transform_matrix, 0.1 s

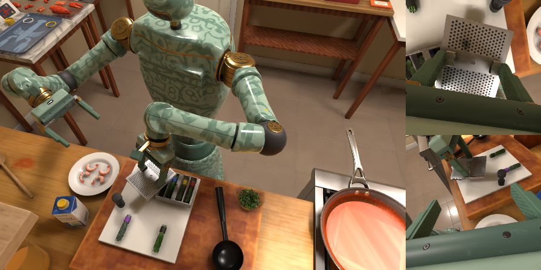R 512 -71 1160, 2 89 -46, 100 -3 -1, 110. L 496 150 1061, 33 -8 -94, -26 -97 -1, 83. Base. Camera 754 462 1740, -54 -28 -79, -47 88 1
right matrix: 0.018 1.000 0.019 0.512 0.459 -0.026 0.888 -0.071 0.888 -0.007 -0.460 1.160; gripper: 0.110
left matrix: 0.908 -0.256 0.331 0.496 -0.242 -0.967 -0.082 0.150 0.341 -0.005 -0.940 1.061; gripper: 0.083
base: 0.000 0.000 0.000

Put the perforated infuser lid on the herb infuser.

right matrix: 0.018 1.000 0.020 0.512 0.460 -0.026 0.888 -0.071 0.888 -0.007 -0.460 1.160
left matrix: 0.810 -0.505 0.297 0.492 -0.477 -0.863 -0.168 0.167 0.341 -0.005 -0.940 1.060; gripper: 0.073
